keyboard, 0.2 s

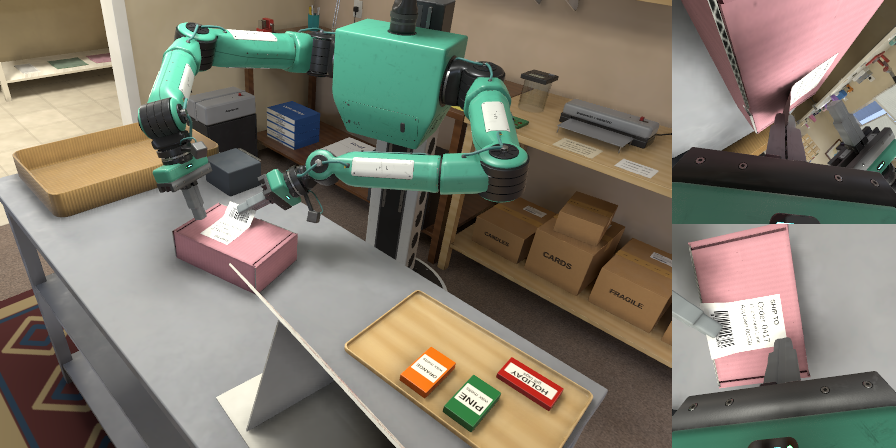R -258 583 909, 30 94 -16, -50 1 -87, 0. L -174 606 973, -85 51 -8, -36 -70 -61, 0. Base. Camera 1528, 3 55 84, 100 -6 0

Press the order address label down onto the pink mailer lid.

R> d20 f15 s9 L> d1 f7 w2
